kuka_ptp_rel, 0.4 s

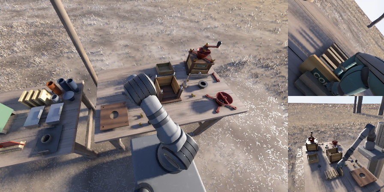R joints -36 46 -24 103 -18 -4 43, 565 125 833, 5 0 -100, 100 0 5, 2, tips 12 32 104, 18 46 105, 4 47 105. Torso joints 563. Base. Head -11 54. Camera 11 145 1525, 57 -12 -81, -20 -98 0

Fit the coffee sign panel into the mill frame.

PTP_REL {A1 0.14, A2 -1.11, A3 0.15, A4 0.46, A5 -0.28, A6 0.54, A7 -0.23}
GRIP(0.5)
